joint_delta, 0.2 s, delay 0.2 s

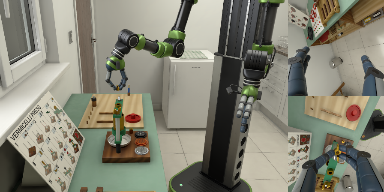R joints -3 16 94 -13 -75 -159, 618 -210 271, -3 2 -100, -95 31 3, 8, tips 0 -11 145, 12 14 146, -12 14 146. L joints 20 -10 120 0 -104 0, 474 365 258, 67 24 -70, -66 -24 -71, 126, tips 0 75 145, 12 -74 147, -12 -74 147. Torso joints 819. Base. Camera 1292 731 683, -62 -69 -37, -74 67 1

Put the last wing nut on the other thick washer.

R452539438530533457492t500507498i500493498m500492497 L500499501501500500500m500499500 B500500500
